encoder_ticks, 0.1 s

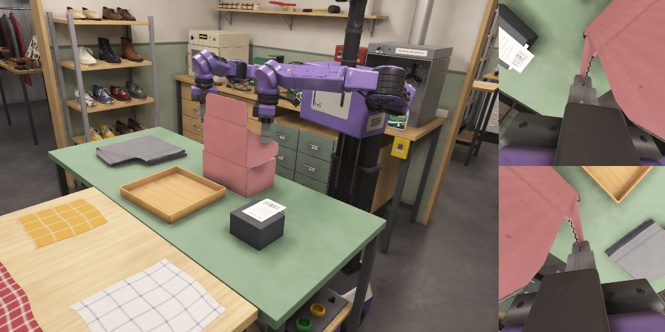R joints 92 40 100 80 -46 -127 21, 582 -220 221, 1 0 -100, 90 -43 1, 2. L joints 112 28 76 89 -38 -105 49, 524 86 222, 1 0 -100, -68 -73 -1, 2. Torso joints 780. Base. Camera 1216 920 607, -55 -73 -41, -81 59 5
3098,2499,3190,2957,1526,604,2286,2,3320,2364,2912,3063,1610,855,2603,2,780,0,0,2048

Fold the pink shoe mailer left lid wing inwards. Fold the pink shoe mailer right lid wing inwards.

3127,2512,3149,2993,1539,632,2438,0,3346,2343,2880,3066,1632,884,2740,0,780,0,0,2048
